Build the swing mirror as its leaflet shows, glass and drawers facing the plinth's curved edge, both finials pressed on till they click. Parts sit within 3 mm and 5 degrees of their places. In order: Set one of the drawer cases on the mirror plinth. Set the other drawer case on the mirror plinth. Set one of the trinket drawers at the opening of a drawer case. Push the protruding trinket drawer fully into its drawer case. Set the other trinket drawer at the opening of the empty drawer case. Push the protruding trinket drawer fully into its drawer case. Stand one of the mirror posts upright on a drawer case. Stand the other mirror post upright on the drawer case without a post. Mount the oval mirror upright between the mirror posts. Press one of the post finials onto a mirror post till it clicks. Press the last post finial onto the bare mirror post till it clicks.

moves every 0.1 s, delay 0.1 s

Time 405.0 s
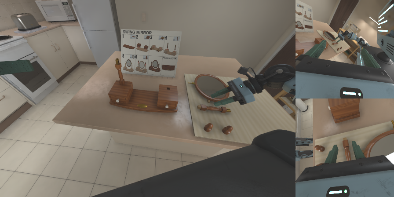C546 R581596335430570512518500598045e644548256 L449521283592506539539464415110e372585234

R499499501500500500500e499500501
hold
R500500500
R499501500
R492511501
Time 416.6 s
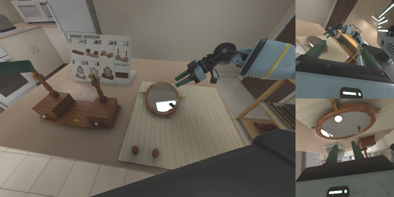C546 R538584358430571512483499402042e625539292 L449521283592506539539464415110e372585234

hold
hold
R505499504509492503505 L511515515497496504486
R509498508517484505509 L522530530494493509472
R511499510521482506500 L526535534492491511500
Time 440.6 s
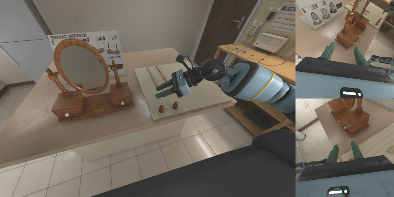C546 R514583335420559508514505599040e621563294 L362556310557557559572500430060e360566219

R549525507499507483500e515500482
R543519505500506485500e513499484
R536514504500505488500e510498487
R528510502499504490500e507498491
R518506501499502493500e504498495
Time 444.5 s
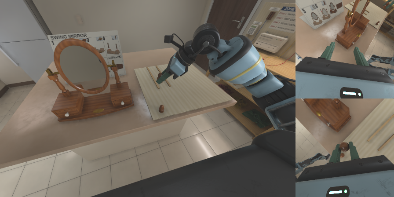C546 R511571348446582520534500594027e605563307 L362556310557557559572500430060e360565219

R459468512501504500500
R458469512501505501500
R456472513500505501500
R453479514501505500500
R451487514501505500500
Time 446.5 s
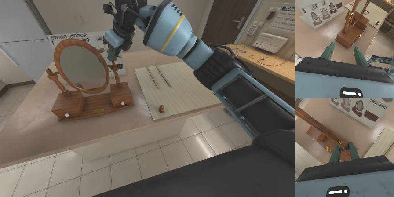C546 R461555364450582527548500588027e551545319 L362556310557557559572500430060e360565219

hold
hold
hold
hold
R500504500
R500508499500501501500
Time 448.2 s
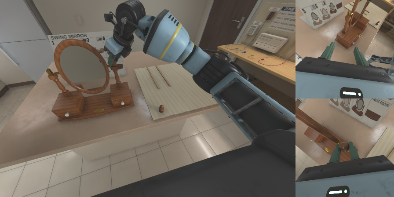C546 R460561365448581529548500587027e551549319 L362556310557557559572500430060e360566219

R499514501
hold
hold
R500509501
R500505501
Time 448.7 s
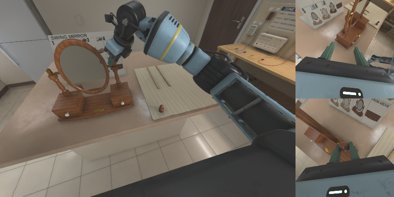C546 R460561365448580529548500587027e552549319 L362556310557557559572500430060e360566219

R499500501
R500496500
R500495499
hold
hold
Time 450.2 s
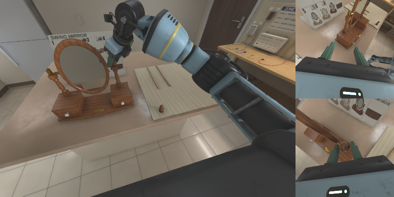C546 R460561365450582528548500587044e550548319 L362556310557557559572500430060e360565219

hold
hold
R511487494 L521506502499500501500
R521474489 L543511505499501502497
R527469487 L552512505499501502500
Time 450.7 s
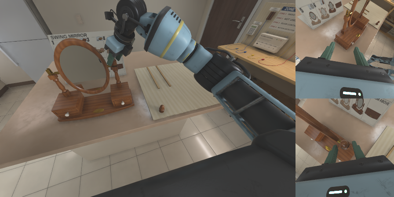C546 R463557363450582528548500587046e552547319 L368558311557558558572500430060e361566218

R529473488 L551512505498501502500
R536484493500501500500 L550513506498502502500
R544496497500503500500 L550513506498502502500
R550505500500504500500 L551513505498502503500
R551507500500504500500 L551512505498502503500
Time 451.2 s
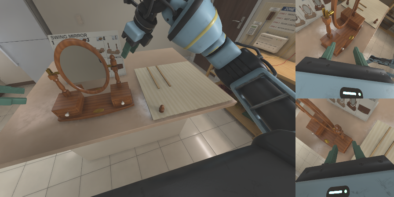C546 R483548358450582530551500586046e568545319 L396565314555563555570501428057e362571218

R550508500500504500500 L550512505497502503500
R550508501500504500500 L549512506498501502497
R550509502500505500500 L549512506498501502500
R550509501500505500500 L550513505498502503500
R550508501500505500500 L550512505498502503500
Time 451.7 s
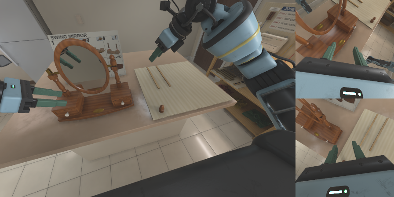C546 R510553358452581535558500581046e592551314 L423572317553568550568501426054e366576229

R550508501500504500500 L550512505498502503500
R548508501500503500500 L549512505498502503500
R543507501500503500500 L550513505497502503497
R525504500 L550513505497501503497
R508501501 L549512505498501503500
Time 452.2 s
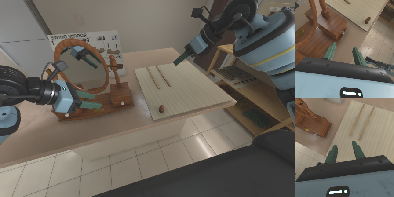C546 R535557359455581538564500577046e613554303 L451579320551573545565502424051e376580247

L548512506498502502500
R499500500 L549513506498502502500
L550512505498502503500
L550512504498502503500
L549512505498501502500
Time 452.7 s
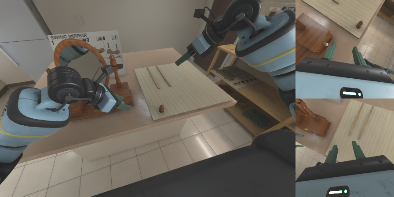C546 R536557359455581538564500577046e614554302 L478586323548578540562502422051e394583264

L548512506498501502500
L547511505498501502500
L545511505499501502500
L545511505499501501500
L542510504499501501500
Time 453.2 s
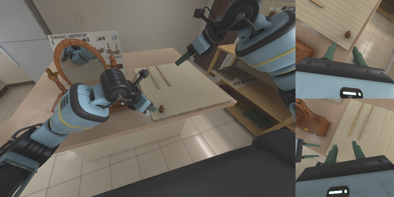C546 R536557359455581538564500577046e614554302 L504593326546581536560501420051e415583276

L525506503
L508501501
hold
hold
hold
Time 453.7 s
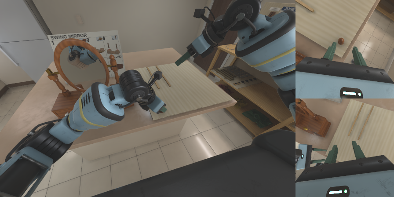C546 R536557359455581538564500577046e614554302 L514595327545582535560501420051e425582279

hold
L503511511500501499500
L506523520501502498500
L507528517
L507526509
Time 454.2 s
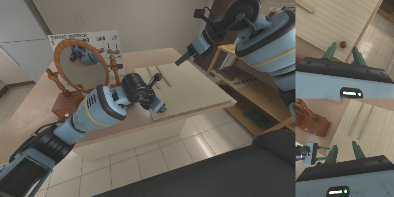C546 R536557359455581538564500577046e614554302 L515601332547581535559501419051e426584278

L507524504
L505520503
L502512501
L500504501
hold
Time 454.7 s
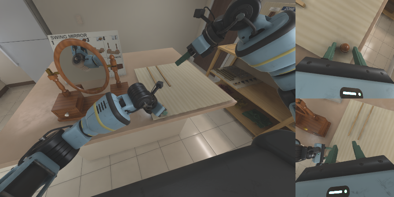C546 R536557359455581538564500577046e614554302 L518611334547581535559501419051e428588277

L500500500
L500500500500500500465
hold
hold
hold
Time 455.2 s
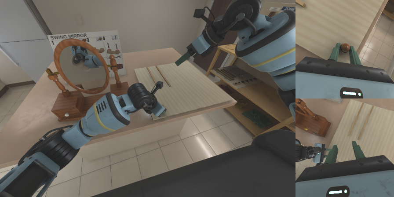C546 R536557359455581538564500577046e614554302 L518611334547581535559501419030e428588277

hold
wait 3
L498485499
L494470498e498490505
L485461495500499500500
L475460491499497500500
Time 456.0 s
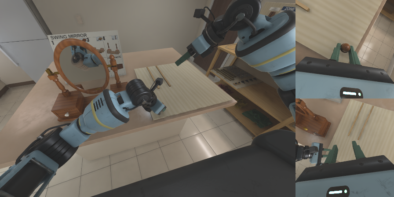C546 R536557359455581538564500577046e614554302 L517606334548580535559501419026e428586278

L470458491
L469459491499497501500
L468459492500497501500
L467460493500497500500
L466461494499496500500
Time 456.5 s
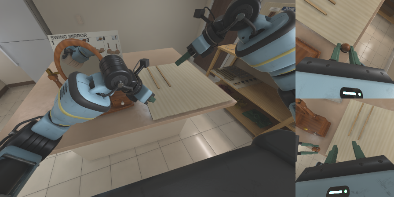C546 R536557359455581538564500577046e614555302 L503584330545581537562501422026e417577279

L465461495499496501500
L463462496499496501500
L461465496499496500500
L459469497500496500500
L456473498500495500500e470478488
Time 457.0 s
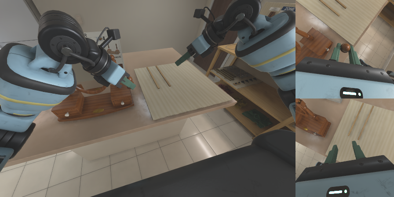C546 R536557359455581538564500577046e614555302 L481561326542581540568500427026e405566278

L453477499499494500500e467479484
L450481499499494500500
L449487500500495500500e469488478
L448491502500495500500e467487474
L448494503500494500500
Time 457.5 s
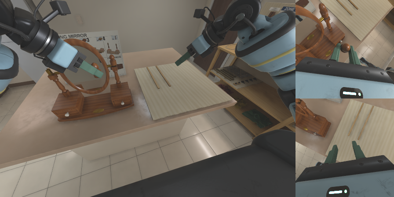C546 R536557359455581538564500577046e614555302 L455549326538581544575500434026e388557269

L448496504500494500500
L447498505500494500500
L447499506500495500500
L447501508500495500500
L448503509500495500500
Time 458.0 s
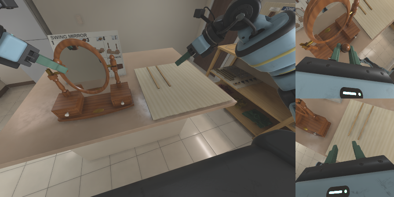C546 R536557359455581538564500577046e614554302 L429547327534581548581500442026e375556256

L451506510500495500500
L454508512500496500500
L456510513500497501500
L459510512500497501500
L475507508
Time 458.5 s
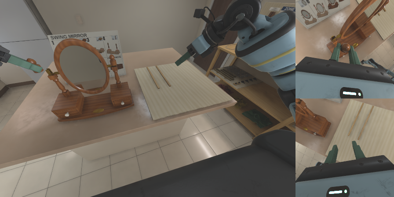C546 R536557359455581538564500577046e614555302 L399550334530581550586499449026e370556249

L492502503
hold
hold
L500500500
hold
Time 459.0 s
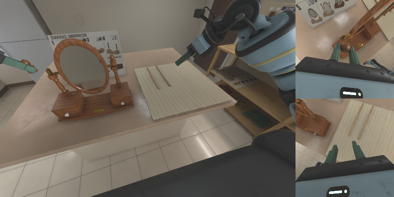C546 R536557359455581538564500577046e614554302 L393552336529581551587500450026e370556248

L501501503
L503502507
L504502510501501500500
L505502511
L504503511
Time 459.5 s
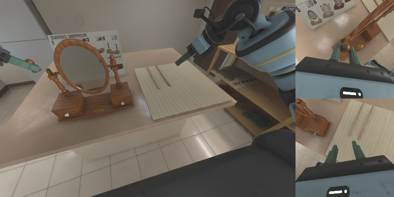C546 R536557359455581538564500577046e614554302 L394553339530581551586500450026e371556250

L505503512500501500500
L504503512
L504502511
L503502508
L502501504
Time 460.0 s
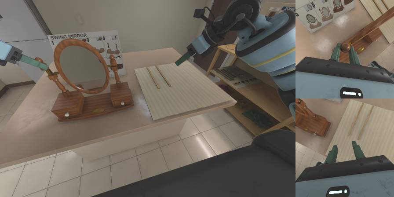C546 R536557359455581538564500577046e614554302 L396554345530581551586500449026e374555255

hold
hold
L500504500500501501500
L499508500
L499510500
L500509499
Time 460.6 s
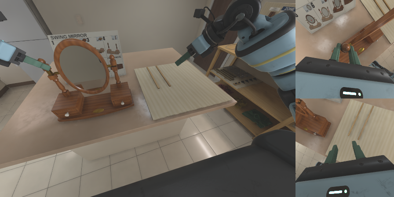C546 R536557359455581538564500577046e614554302 L396556346530581550586501448026e375556255

L500505500
L500502500
hold
hold
L500503500
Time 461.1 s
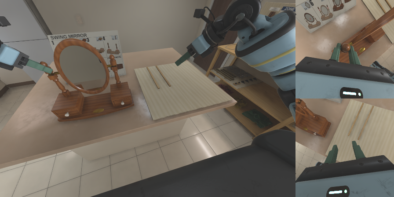C546 R536557359455581538564500577046e614554302 L396559345530581550586501448026e374558254

L500506500
L500507500
L499510500
L499513500
L500515500
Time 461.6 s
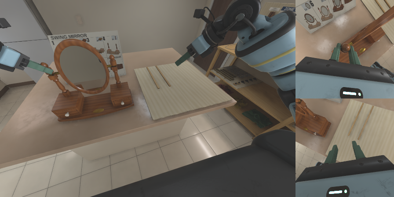C546 R536557359455581538564500577046e614555302 L396559346530580552586501448026e373559254

hold
L499515501
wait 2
L499510501
L499505501
L499500501
